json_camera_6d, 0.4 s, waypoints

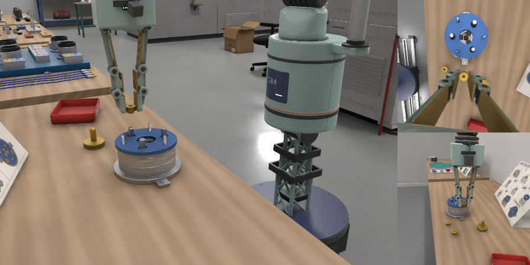R -156 -72 879, 1 93 36, -93 14 -34, 24. Camera 1231, -1 -93 -37
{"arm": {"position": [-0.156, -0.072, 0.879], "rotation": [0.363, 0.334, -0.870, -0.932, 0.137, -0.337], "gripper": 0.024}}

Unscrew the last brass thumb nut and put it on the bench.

{"arm": {"position": [-0.156, -0.018, 0.932], "rotation": [-0.233, 0.364, -0.902, -0.972, -0.080, 0.219], "gripper": 0.016}}
